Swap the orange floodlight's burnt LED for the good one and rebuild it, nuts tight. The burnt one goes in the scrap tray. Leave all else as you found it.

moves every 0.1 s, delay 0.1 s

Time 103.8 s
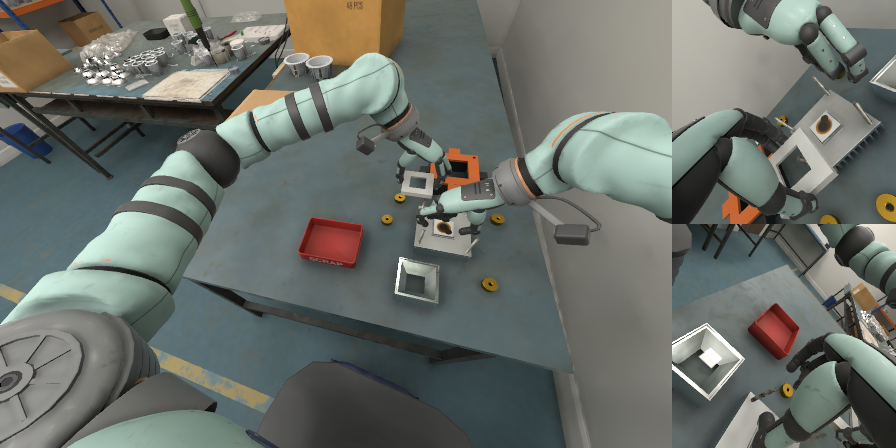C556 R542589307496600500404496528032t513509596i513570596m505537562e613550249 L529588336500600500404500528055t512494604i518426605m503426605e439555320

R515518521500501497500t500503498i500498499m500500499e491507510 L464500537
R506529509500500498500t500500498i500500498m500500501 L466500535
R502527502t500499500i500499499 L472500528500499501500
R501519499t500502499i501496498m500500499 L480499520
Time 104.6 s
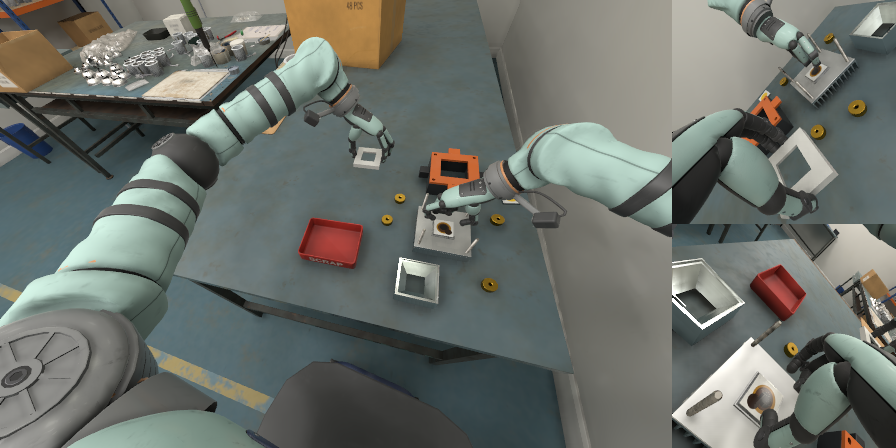C556 R548603316500600500404500528030t513510592i513568593m505536562e611556251 L510589357500600499404500528055t512494604i518426605m503426605e434555319

R500501499i500501499
R501509499
R502516499
R501517499
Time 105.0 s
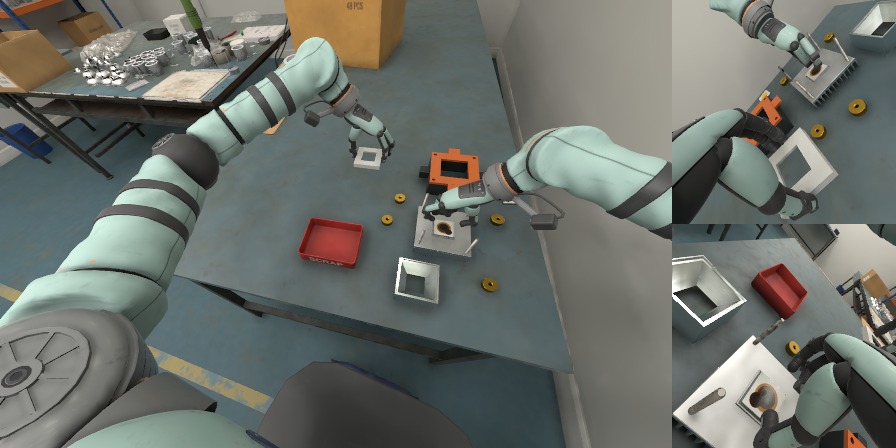C556 R548606316500600500404500528031t513510591i513569592m505537562e611559251 L510589357500600500404500528055t512494604i518426605m503426605e434555319

R500514499
R500507499
hold
hold
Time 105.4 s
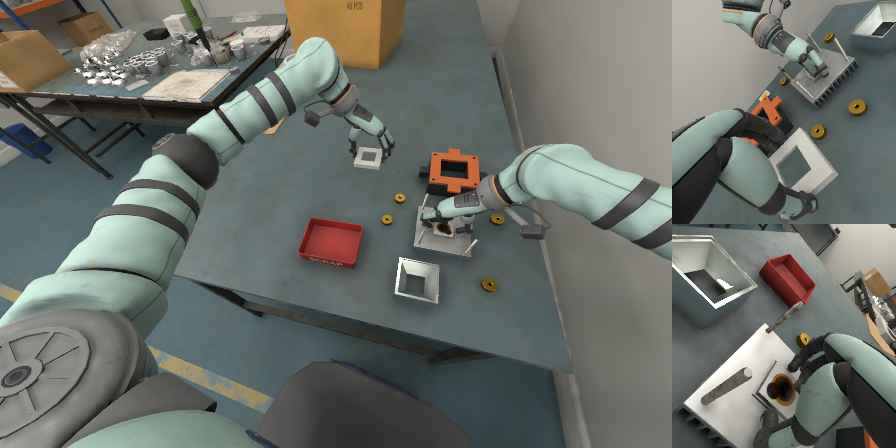C556 R548611316500600500404500528031t513510591i513569591m505537562e610561251 L510589357500600500404500528055t512494604i518426605m503426605e434555319

hold
R500498499
R500496499t500502500i500497500
Rt501508500i501492500
